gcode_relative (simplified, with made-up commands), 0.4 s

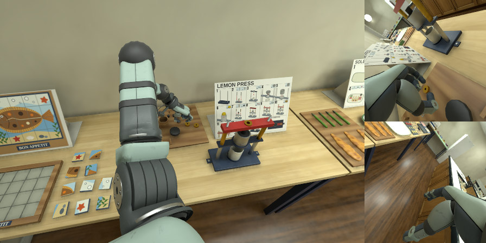R 444 -220 1182, 0 0 -100, 91 -42 0, 81, tips 13 -8 103, 20 86 105, 5 88 106, -9 34 55. L 320 574 968, -1 1 -100, -91 41 2, 14, tips 14 -20 90, 14 -59 91, 5 -36 62, -9 -34 56. Base. Head 65 46. Camera 87 75 1552, 29 63 -72, 91 -42 0

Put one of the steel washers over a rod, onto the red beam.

T2 G91 G1 X21.5 Y16.3 Z-9.2 A0.4 B-0.4 C15.8 S14.5
